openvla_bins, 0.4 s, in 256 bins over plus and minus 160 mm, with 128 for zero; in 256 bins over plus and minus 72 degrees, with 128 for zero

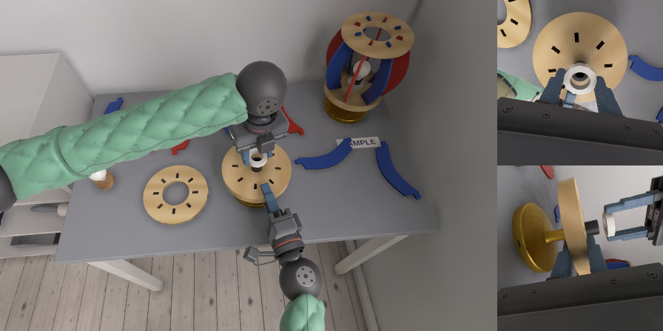R 40 62 670, -32 -82 48, 0 -51 -86, 22. L 19 -23 648, -1 50 86, 92 -33 20, 46. Base. Camera 697, 0 -51 -86

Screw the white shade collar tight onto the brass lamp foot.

128 128 128 128 128 128 0 128 129 128 128 89 62 96 128 128 128
